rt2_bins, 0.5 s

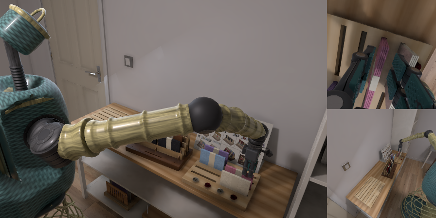R 842 -581 920, 0 0 -100, -97 -24 0, 32. Base. Camera -136 -992 1744, 61 65 -45, 74 -67 3

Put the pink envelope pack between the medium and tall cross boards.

0 128 128 112 128 128 130 182 128 128 128
